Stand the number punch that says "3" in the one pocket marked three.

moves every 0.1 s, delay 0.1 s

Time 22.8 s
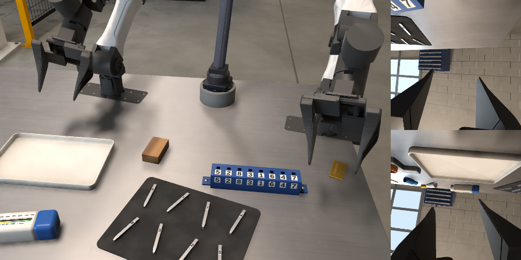C535 R419608440480556420597524493075 L558608377467551421588487455075

hold
L494500499
L485500498501498500500
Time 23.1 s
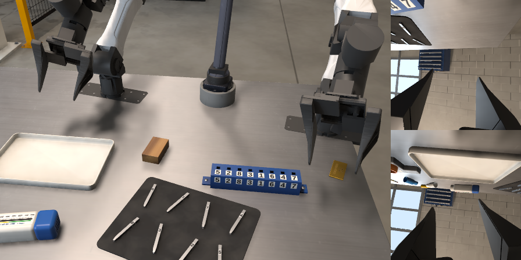C535 R419608440480556420597524493075 L557608377467552421588487454075

L472498497502497501500
L459497496503495501492
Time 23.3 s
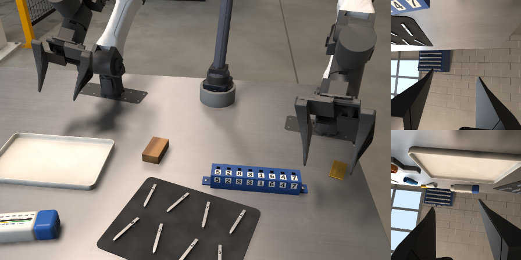C535 R419608440480556420597524493075 L553608377468553421589488456075

L446498496504494501500
L435500496504493501494
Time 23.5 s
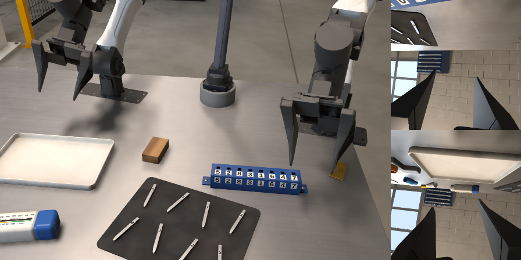C535 R419608440480556420597524493075 L543608376470555422591490459067

L429503497505493501500
L429506496505493501494
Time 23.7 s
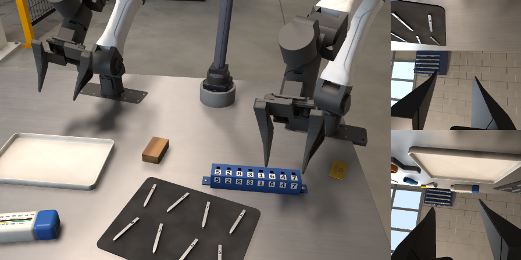C535 R419608440480556420597524493075 L530608375474557422592492463061

L429511496506493501500
L430516497506493501492
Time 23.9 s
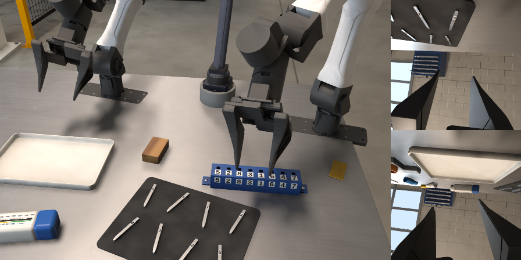C535 R419608440480556420597524493075 L516610374476559423594494467055

L432522497507492500500
L433527497508491500500
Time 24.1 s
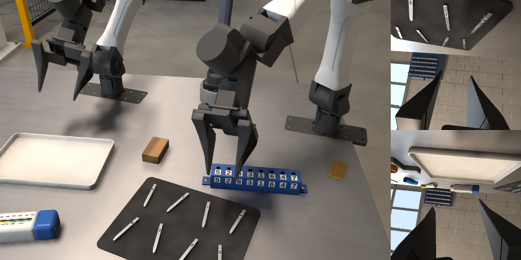C535 R419608440480556420597524493075 L506612374478561424595496470047

L441531495508491500500
L454533492507491500500
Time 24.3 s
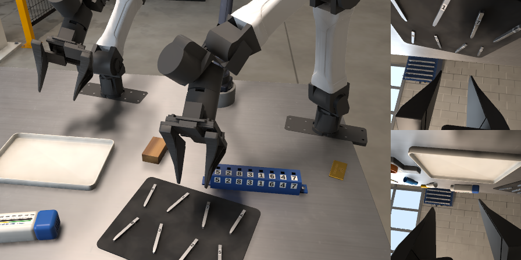C535 R419608440480556420597524493075 L491618373483566427597498476047

L470531491506492500500
L485525492505494500500
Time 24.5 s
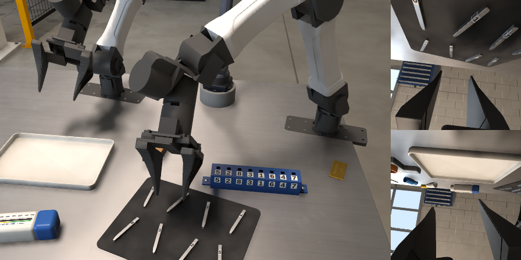C535 R419608440480556420597524492075 L484624371487569429598500481047

L494517495503496500500
hold
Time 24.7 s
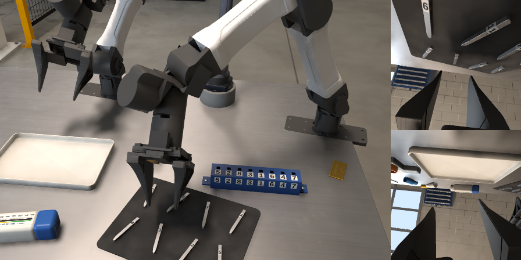C535 R419608440480556420597524492075 L483627370489570430599500484047

L500504499
hold
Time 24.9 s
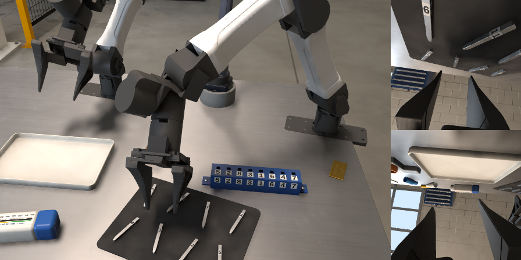C535 R419608440480556420597524493075 L483628370489570430599500484047

L500501500501500500488
L500504498500499500500
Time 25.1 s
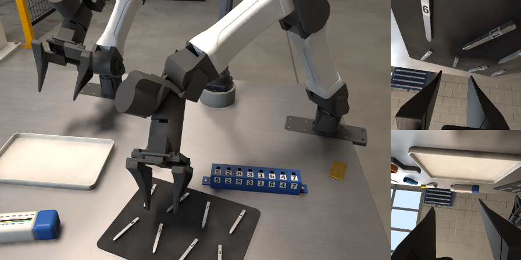C535 R419608440480556420597524493075 L483628370489570430599500484036

L499509496500499500487
L498514494499499501500
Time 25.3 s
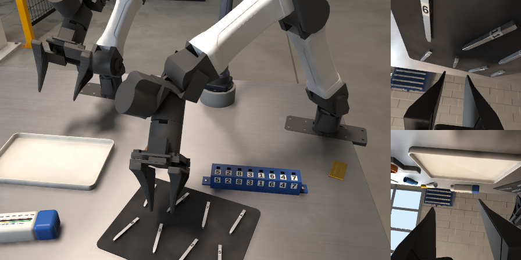C535 R419608440480556420597524493075 L483629369489571430599500485023

L498518494499499501497
L499517496
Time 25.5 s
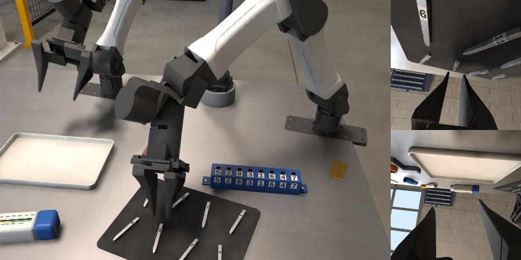C535 R419608440480556420597524493075 L482632368489570429599501485020

L499514498
L500509499
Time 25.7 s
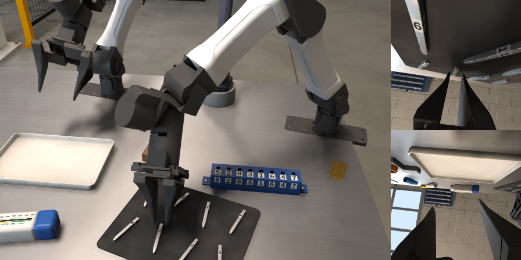C535 R419608440480556420597524493075 L482635368489570429599501486020

hold
L500502499
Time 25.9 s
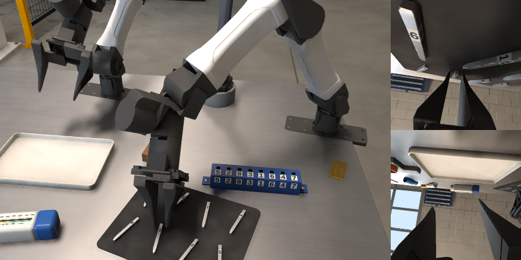C535 R419608440480556420597524493075 L482636368489570429599501486020

L500502499500499500480
hold
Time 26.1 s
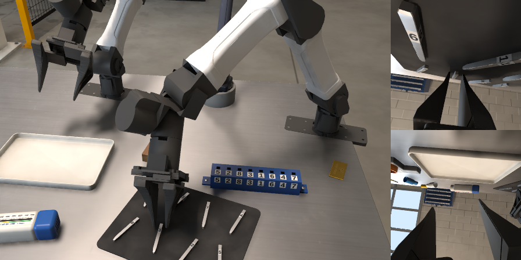C535 R419608440480556420597524493075 L482636368489570429599501486009

hold
hold
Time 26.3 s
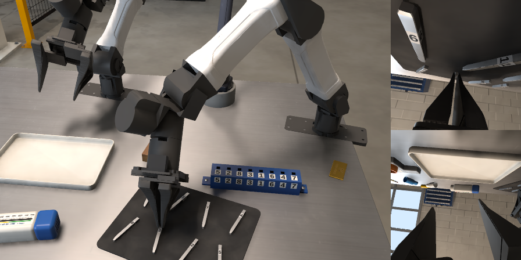C535 R419608440480556420597524493075 L482636368490570429599501486005

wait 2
L501494499
L502487500500499501500
L504479502505495505500
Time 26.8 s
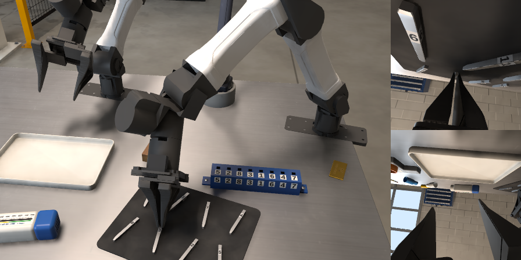C535 R419608440480556420597524493075 L482635368490570429599501486005

L507472505511489509500
L512468510518484514500
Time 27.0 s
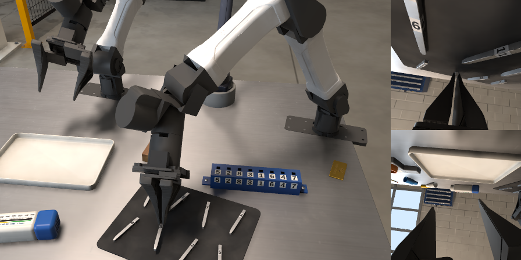C535 R419608440480556420597524493075 L483631368490572432599505490005

L519466515522481517500
L527467519524479519500
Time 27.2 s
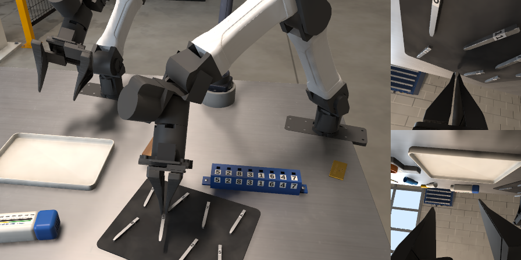C535 R419608440480556420597524493075 L485627369490577437599511498005

L531469522525478519500
L534472525525478519500
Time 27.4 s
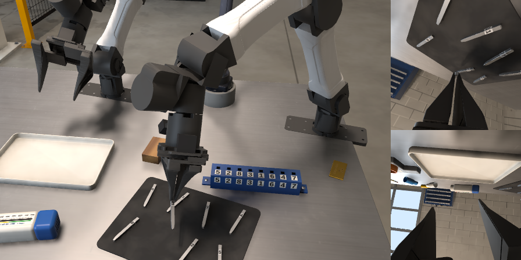C535 R419608440480556420597524493075 L491619374487587452595525518005

L537474526525478519500
L538478528525478519500
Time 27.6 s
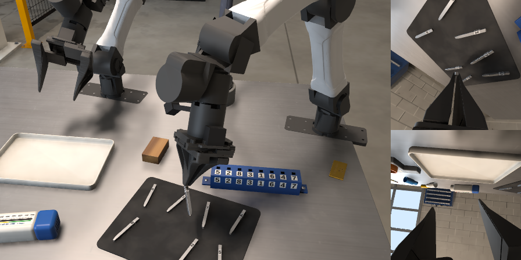C535 R419608440480556420597524493075 L498614378482592464588531536005

L538482530525478519500
L538485530525478519500
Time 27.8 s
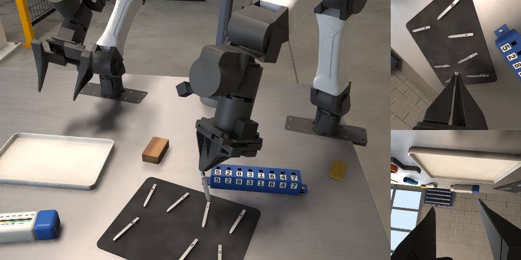C535 R419608440480556420597524493075 L505611383475594476577534553005

L537488528524478519500
L534492526524478519500
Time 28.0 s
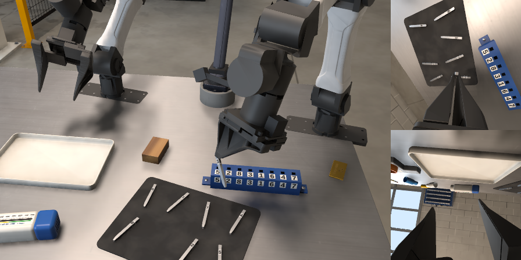C535 R419608440480556420597524493075 L510609387469594484568534565005

L532495525525478520500
L527498522526478520500
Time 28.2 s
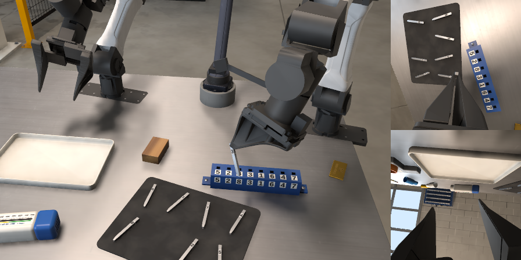C535 R419608440480556420597524493075 L519607393457590495550528582005

L522501518525479519500
L515503512522481517500
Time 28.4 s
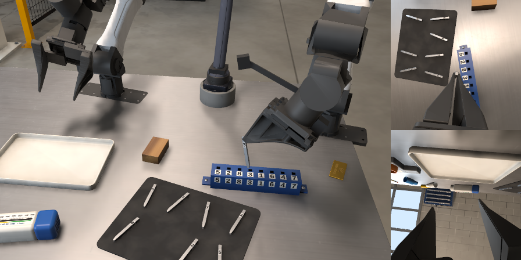C535 R419608440480556420597524493075 L523607396448586501538522590005

L509504507518484515500
L504504503512488511500
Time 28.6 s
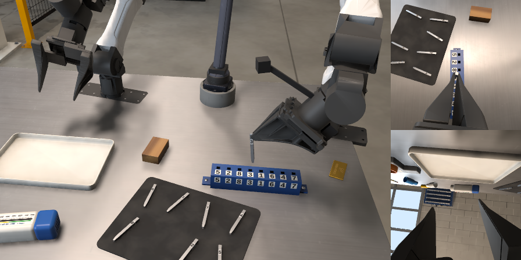C535 R419608440480556420597524493075 L527608399437577507522508597005

L502503502508492507500
L501501501504496504500
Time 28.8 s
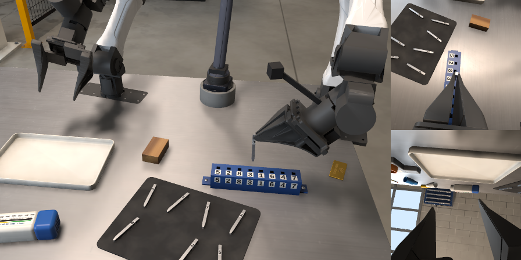C535 R419608440480556420597524493075 L527609399432573508514502599005

L500500500
hold
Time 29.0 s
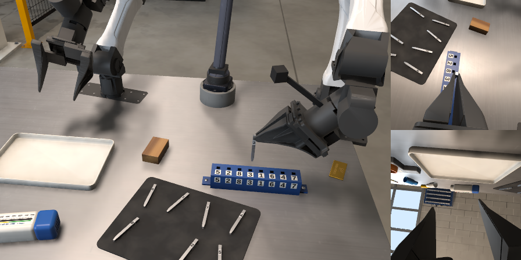C535 R419608440480556420597524493075 L528609400431571509512500599005

hold
L499503500
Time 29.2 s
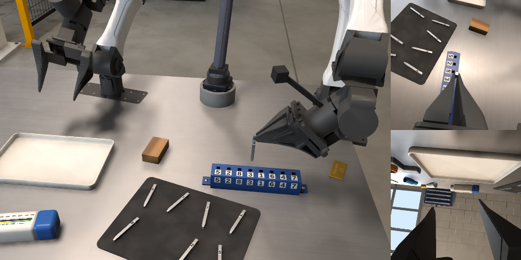C535 R419608440480556420597524493075 L528609399430571508512500599005

L499507501
L499510501
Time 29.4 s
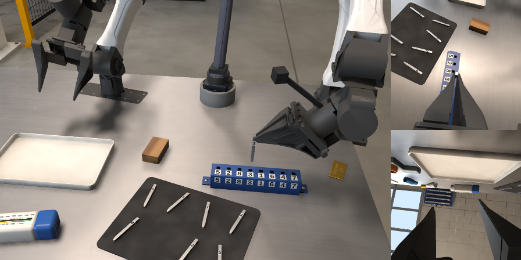C535 R419608440480556420597524493075 L528611400430571508512500599005

L499511500500499500500
L499509500
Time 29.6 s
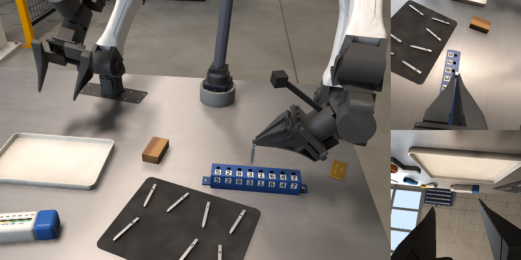C535 R419608440480556420597524493075 L527613400430571508512500599005

L500506500
hold
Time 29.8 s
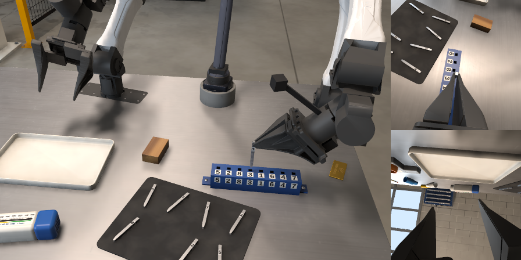C535 R419608440480556420597524493075 L527614400430571508512500599005

hold
hold
L500504499
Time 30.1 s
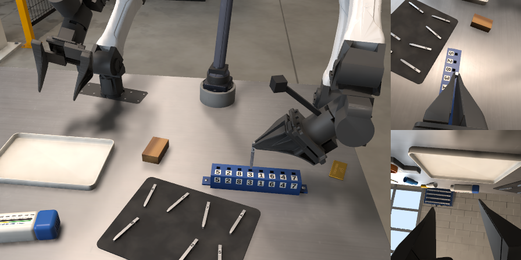C535 R419608440480556420597524493075 L527614400430571508512500599005

L500507499
L499508499
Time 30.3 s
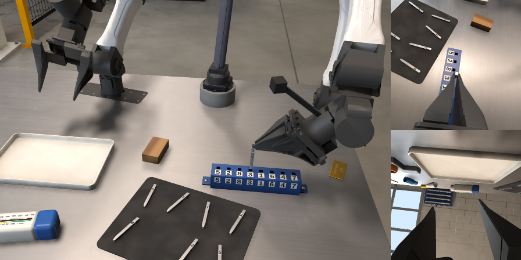C535 R419608440480556420597524493075 L527615400430571508512500599005

L499508499
L499510499
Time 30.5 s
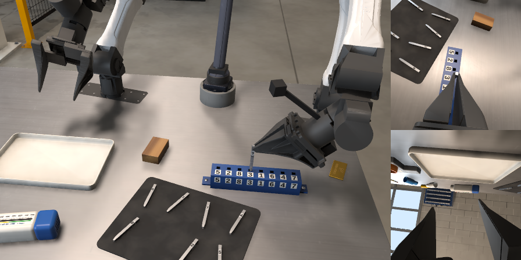C535 R419608440480556420597524493075 L527617400430571508512500599005

L499512500
L499513499
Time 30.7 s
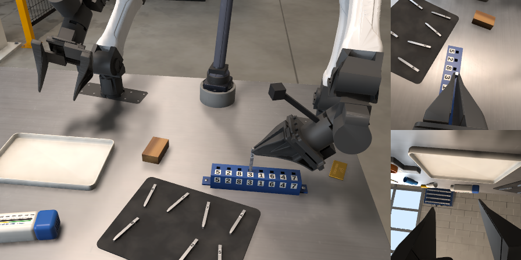C535 R419608440480556420597524493075 L527619400430571508512500599005

L500513499
L500512499
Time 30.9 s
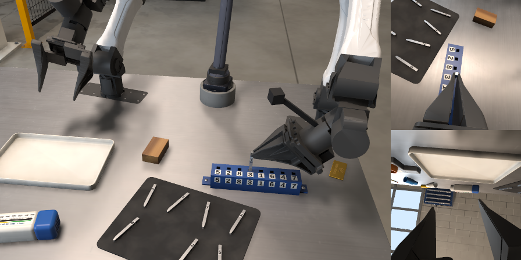C535 R419608440480556420597524493075 L527621400430571508512500599005

L500510499
L500507499
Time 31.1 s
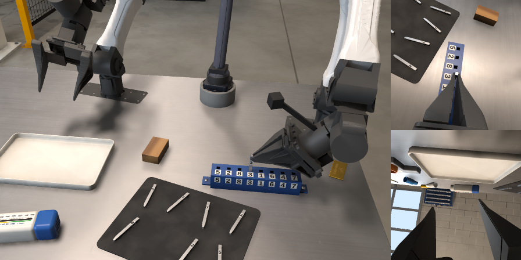C535 R419608440480556420597524493075 L527623400430571508512500599005

hold
L500502499
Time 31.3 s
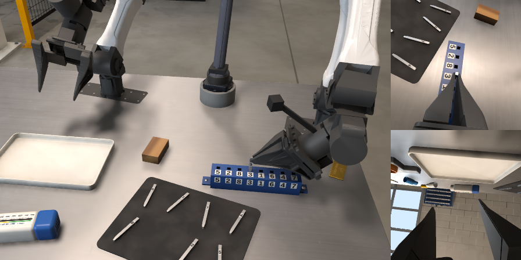C535 R419608440480556420597524493075 L527623400430571508512500599005

hold
L500502499499500500525
hold
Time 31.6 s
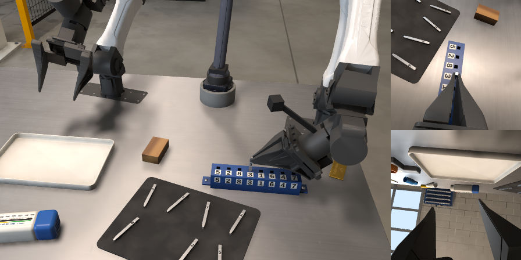C535 R419608440480556420597524493075 L527623400430571508512500599007

hold
hold
